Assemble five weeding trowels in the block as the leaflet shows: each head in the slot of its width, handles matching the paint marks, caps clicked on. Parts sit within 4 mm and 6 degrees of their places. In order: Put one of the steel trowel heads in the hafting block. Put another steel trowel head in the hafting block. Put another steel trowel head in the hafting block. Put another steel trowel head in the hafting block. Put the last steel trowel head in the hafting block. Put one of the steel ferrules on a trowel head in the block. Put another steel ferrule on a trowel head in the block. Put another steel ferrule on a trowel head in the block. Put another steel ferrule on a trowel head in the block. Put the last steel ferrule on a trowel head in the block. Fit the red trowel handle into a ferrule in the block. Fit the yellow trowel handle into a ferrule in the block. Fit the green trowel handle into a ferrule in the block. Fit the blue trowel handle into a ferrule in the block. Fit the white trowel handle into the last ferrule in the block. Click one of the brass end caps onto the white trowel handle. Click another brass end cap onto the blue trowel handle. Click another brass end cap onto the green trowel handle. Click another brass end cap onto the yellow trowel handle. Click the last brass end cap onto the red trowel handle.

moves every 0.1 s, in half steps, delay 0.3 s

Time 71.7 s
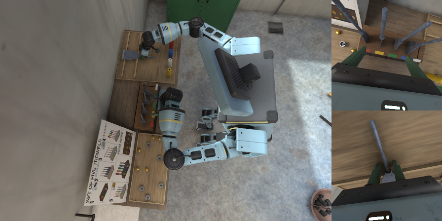C572 R462814463474597502490500401033e551751474 L484773351450587505510500600110e511734272

hold
hold
R500502497
hold
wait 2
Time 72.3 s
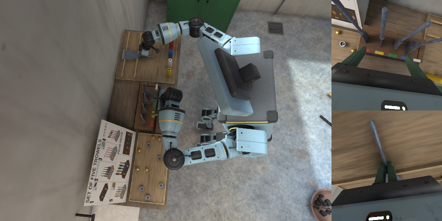C572 R462814463474597503490500401008e551751474 L484773351450587505510500600110e510734272

hold
R500472497 L502500521
R500444494497502497500 L504500542
R503432483490510493500 L507500551
R509442467483516486500 L508500549
R512454459477520483500e483478489 L505500544
R512462456476522482500 L503500534
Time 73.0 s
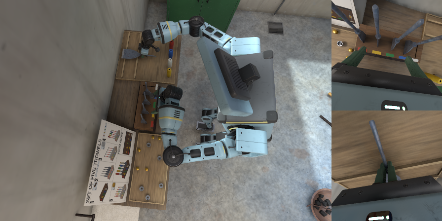C572 R462809462476597502489499401008e551749475 L484773356450587505510500600110e510734277

R512468456478522482500 L503500523
R512466453477522483500 L503500514
R512466456476522482500 L502500507
R512466456476522482500
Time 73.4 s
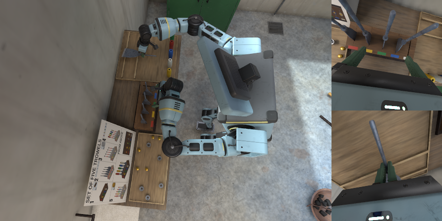C572 R464799454488599489474486404008e547745472 L485773365450587505510500600110e509734287

R512468456477522481500
R512466456477522481500
R509466456476522482500
R509466456477522483500
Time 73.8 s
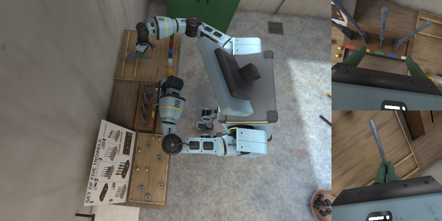C572 R467792444498596472455474414008e544744469 L485773367450587505510500600110e509734289

R509466456477522483500
R511464455476520482500
R511464455477520481500e500500500
R509464456477522481500e503500506 Le501492499
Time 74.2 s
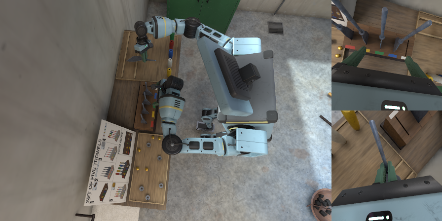C572 R469784434506589455438468429008e542744467 L485773367450587505510500600110e509734288

R508464457476522482500e507504507
R509464459476522482500
R508464457477522481500
R508462457477522481500
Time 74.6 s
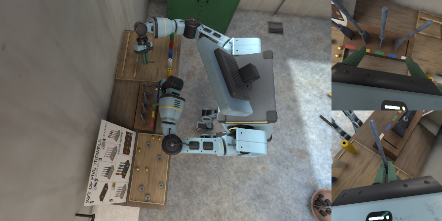C572 R472777424510578438422467446008e542744467 L485773367450587505510500600110e509733288

R508464457476522482500
R508464457476522482500
R506462459476522482500
R506464459477522481500
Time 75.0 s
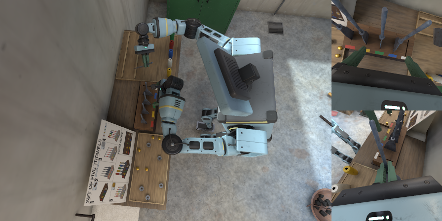C572 R474768413508562422409473469008e544747469 L485773367450587505510500600110e509733288

R506464459477522481500
R506468459476522482500
R502484463476522482500
R499502469478520482500
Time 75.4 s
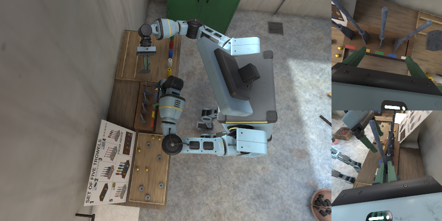C572 R475761405503548412403481487008e547750471 L485773367450587505510500600110e509733288

R497512475481518485500
R497514483486514489500
R498510493
R500504497499502499500
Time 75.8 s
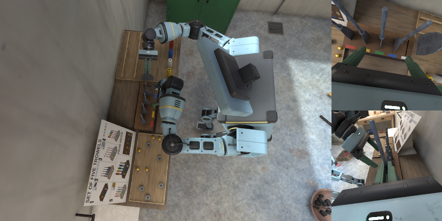C572 R475758397493532405400495505008e551755473 L486773367450587505510500600110e509733288

hold
hold
hold
R501506496
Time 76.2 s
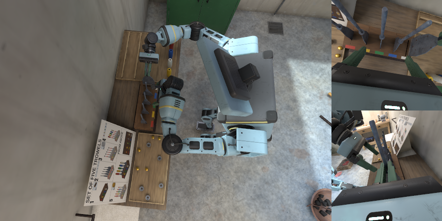C572 R475760394489526404401500512008e552758473 L485773367450587505510500600110e509733288

R501514493
R501512493
R500504497
hold
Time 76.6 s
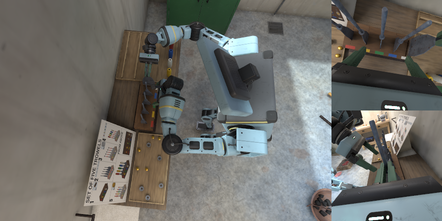C572 R475762393489526404401500512008e552759473 L485773367450587505510500600110e509733288

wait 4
R500504500e500496500
R500508500e500498500
R500510500e500502500
R500512500
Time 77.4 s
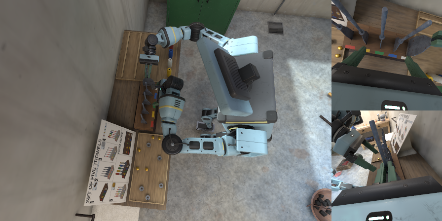C572 R475763393489526404401500512008e552759473 L485773367450587505510500600110e509733288

hold
hold
hold
R500522500
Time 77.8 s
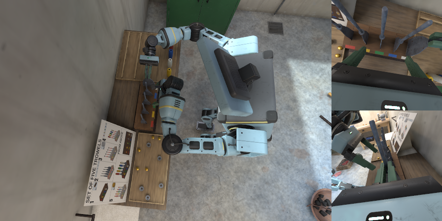C572 R475765393489526404401500512008e552760473 L485773367450587505510500600110e509733288

R500544500
R500548500
R500536500
R500528500
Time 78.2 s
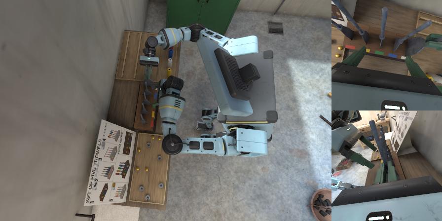C572 R475769393489527404401500512008e553761473 L486773367450587505510500600110e509733288

R500522500
R500512500
hold
hold
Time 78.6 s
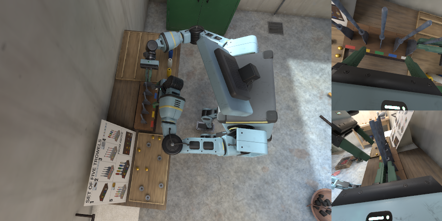C572 R475777393489526404401500512008e554766471 L485773367450587505510500600110e509733288

R500500500499500499525
hold
hold
hold
hold
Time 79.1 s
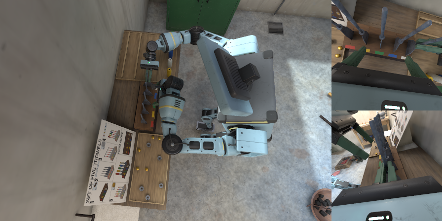C572 R475777393489526404401501512014e554766471 L485773367450587505510500600110e509733288

hold
R505490527 L495510473500500500460
R508482552501498501500 L491522444500500500460
R509484554510490507500 L489532422500500500460
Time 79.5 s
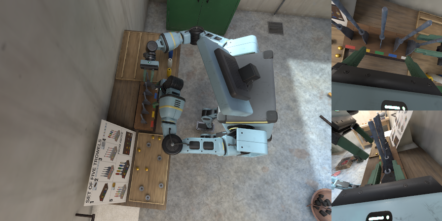C572 R475777393489526404401501512033e554766471 L485773367450587505510500600110e509733288

R513492541519482510500 L486536411500500500460
R512498528523478511500e486464503 L484540404500500500472
R513504518526476514500 L484540404
R512506514526476514500 L484540404
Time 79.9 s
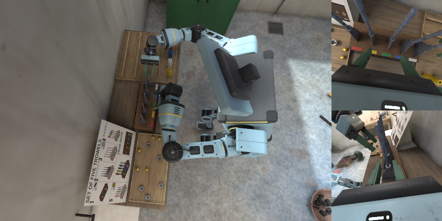C572 R476775402491529405400498508033e555763474 L484777357450586505510500600073e510736278

R512506514526476514500 L484538404e541512409
R512506514526476514500 L486540403e547510411
R512504514526478514500 L484538404e549510417
R512506517524478512500 L484540404e554510421
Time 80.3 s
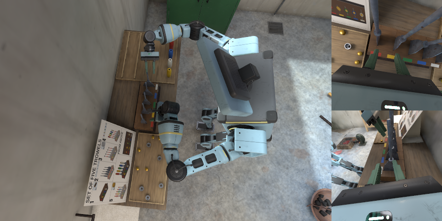C572 R479775406504545411401489490033e552757473 L480786336450586505510500600045e515741257

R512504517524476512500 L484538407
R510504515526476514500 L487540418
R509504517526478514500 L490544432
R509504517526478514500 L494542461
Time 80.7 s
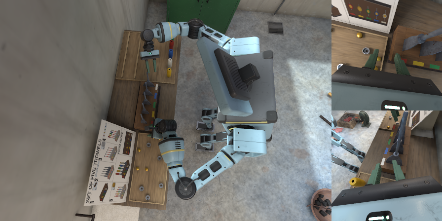C572 R482776410513562423406483471033e549751472 L477795314450587505510500600045e527743238

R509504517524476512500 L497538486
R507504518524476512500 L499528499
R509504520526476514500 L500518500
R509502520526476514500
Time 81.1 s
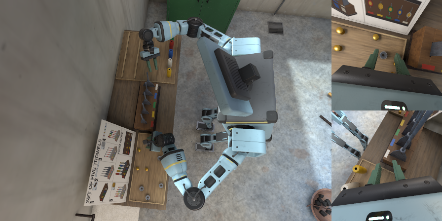C572 R484777413517577439415481451033e546747471 L475804300450587505510500600045e535746229

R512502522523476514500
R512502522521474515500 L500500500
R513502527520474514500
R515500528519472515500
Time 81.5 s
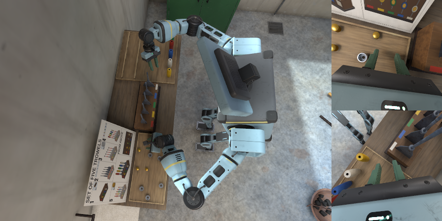C572 R486778418518590461429485431033e545742471 L475808299450587505510500600045e536748229

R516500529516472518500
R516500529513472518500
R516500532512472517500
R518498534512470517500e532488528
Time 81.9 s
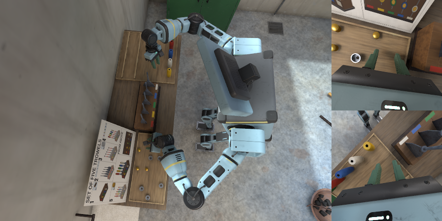C572 R489778424513597478447489416033e548740474 L475808299450587505510500600045e536748229

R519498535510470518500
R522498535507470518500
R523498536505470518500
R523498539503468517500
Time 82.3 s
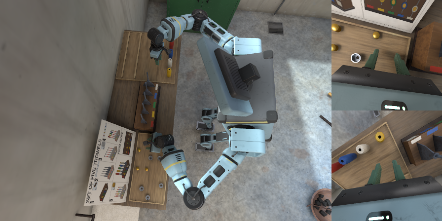C572 R493778431503599489468491406033e555738480 L475808299450587505510500600045e536748229

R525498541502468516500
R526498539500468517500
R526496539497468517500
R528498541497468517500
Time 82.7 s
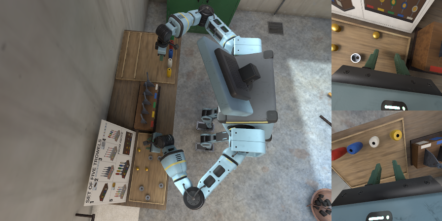C572 R497778438493599493489492401033e563738486 L475808299450587505510500600045e536748229

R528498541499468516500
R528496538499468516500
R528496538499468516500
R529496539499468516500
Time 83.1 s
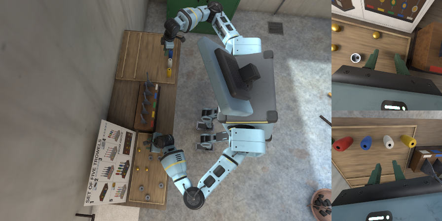C572 R503777447482598489515492402033e578738493 L475808299450587505510500600045e536748229

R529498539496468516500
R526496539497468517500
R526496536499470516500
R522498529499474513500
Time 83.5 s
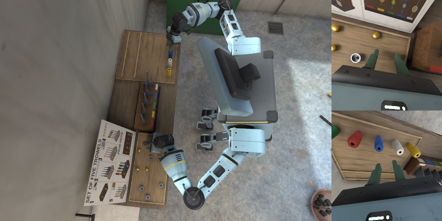C572 R509776456474595483540495408033e593737497 L475808299450587505510500600045e536748229

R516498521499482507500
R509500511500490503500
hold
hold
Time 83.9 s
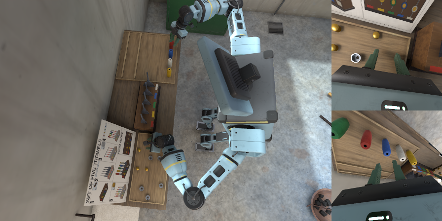C572 R515776464467591475560499420033e607734498 L475808299450587505510500600045e536748229

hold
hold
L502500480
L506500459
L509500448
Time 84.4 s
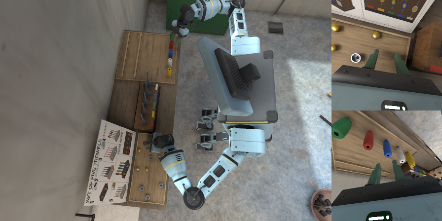C572 R516776465467591474563500422033e608733498 L475808299450587505510500600045e536748229

L509500448
L509500448e539484468
L508500449e538482470
L506500456
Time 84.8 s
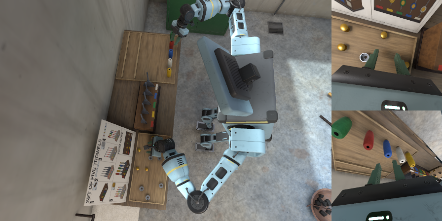C572 R516776465467591474563500422033e608733498 L476808292450587505510500600045e541747224

L506502465
L504500476
L503500486
hold
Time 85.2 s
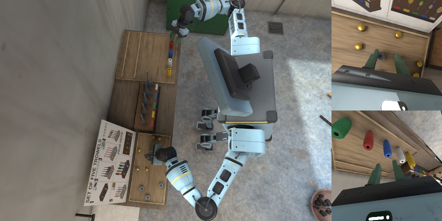C572 R516776465468591474563500422033e608734498 L478808281450587505510500600045e549744218

hold
hold
hold
hold
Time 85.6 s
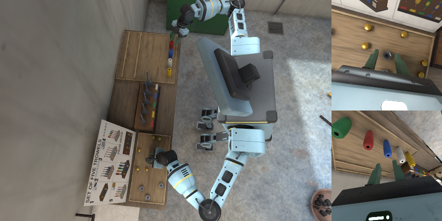C572 R516776465467591474563500422033e608734498 L479808278450587505510500600045e552743216

L500510503
L499518504
L499522504
L500520503
L501514501
hold
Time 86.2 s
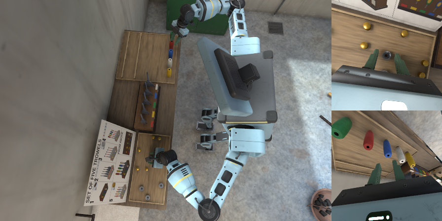C572 R516776465467591474563500422033e608734498 L478810278450587505510500600045e551744217

L499500499
hold
hold
hold
L500500500500500500460
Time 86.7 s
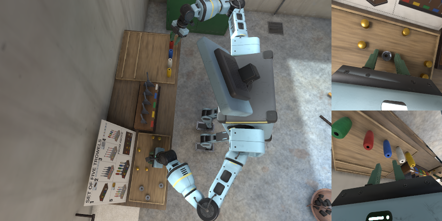C572 R516776465467591474563500422033e608734498 L478813278450587505510500600045e551745217

L500500500500500500460
L500500500500500500460
hold
hold
hold
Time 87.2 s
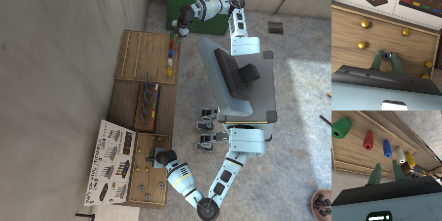C572 R516776465467591474563500422033e608734498 L478813278450587505510500600025e551745217

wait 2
L501470501
L500442508
L502432535
L504436565
L504444585e441486538
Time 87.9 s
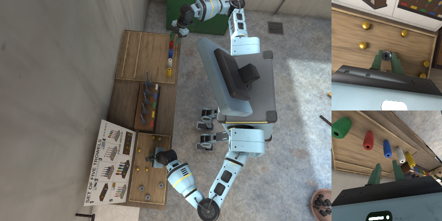C572 R516776465467591474563500422033e608734498 L478809279450586505510500600025e551744217

L504450593
L503452595
L506452595
L506452595e433482569
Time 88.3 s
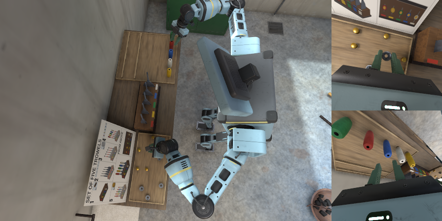C572 R516776465467591474563500422033e608733498 L479794296450586505510500600025e540741224

L506454595
L503452595
L505452596
L504452593
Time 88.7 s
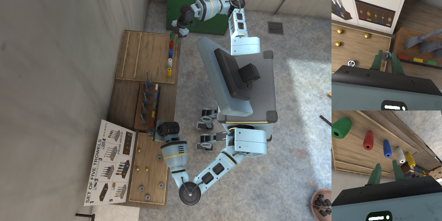C572 R516776465468591474563500422033e608734498 L480785314450587505510500600025e528739235

L504452593e461468590
L506452595e466464593
L506452595
L506452595
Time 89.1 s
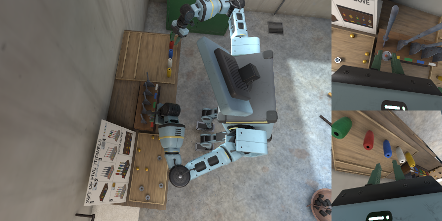C572 R516776465467591474563500422033e608734498 L481774335450587505510500600025e516735254

L503450595
L504454593
L506452595
L506452595
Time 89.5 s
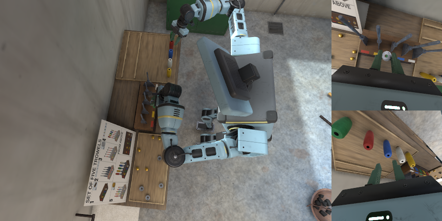C572 R516776465467591474563500422033e608734498 L482764356450587505510500600025e510727275

L504454593
L500460586
L496468576
L488482558
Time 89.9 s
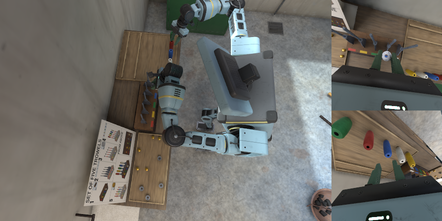C572 R516776465467591474563500422033e608734498 L483753377451587505510500600025e510721297

L484494540
L485500524
L490500513
L494500506
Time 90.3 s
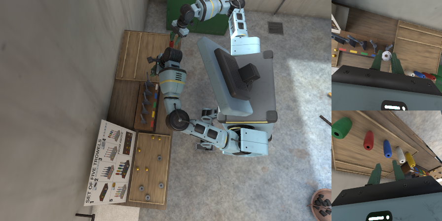C572 R516776465467591474563500422033e608734498 L482748392451587505510500600025e515716314

hold
hold
hold
L500500500
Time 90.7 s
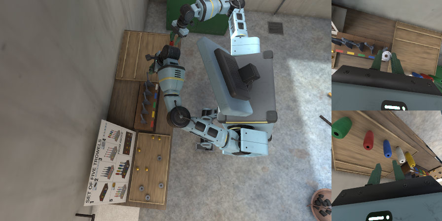C572 R516776465467591474563500422033e608734498 L480748395450587505510500600025e516716318

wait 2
L486502500
L473506499
L472510500
L477510500
L489506500
hold
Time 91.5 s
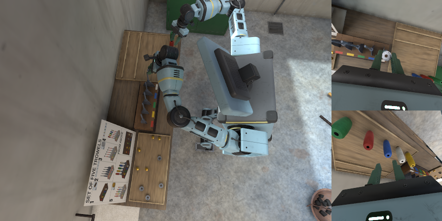C572 R516776465467591474563500422033e608734498 L476748395450587505510500600025e516717318

hold
L499506499
L499510499
L499512499
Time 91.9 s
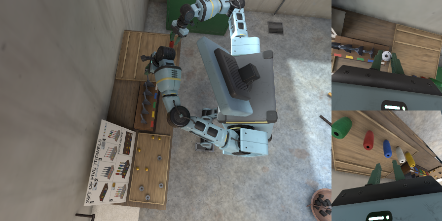C572 R516776465467591474563500422033e608734498 L474749395450587505510500600025e516718318

L500512500
hold
hold
hold
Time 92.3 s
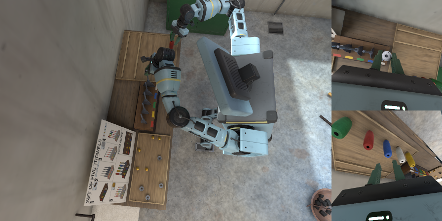C572 R516776465467591474563500422033e608734498 L474752395450587505510500600025e515719318

L501528501
L501560501
L500578500
L500580500
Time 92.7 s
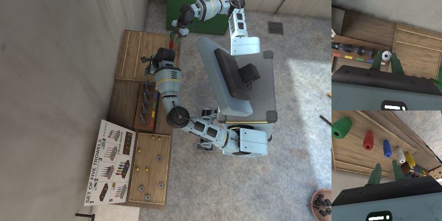C572 R516776465467591474563500422033e608734498 L474753395450586505510500600025e515719318

L503568500
L501554499
L501542499
L500530500
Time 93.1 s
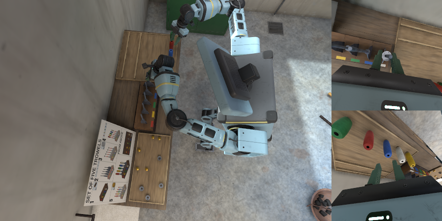C572 R516776465467591474563500422033e608734498 L474770395450587505510500600025e514727317

L501516501
hold
L500500500
hold
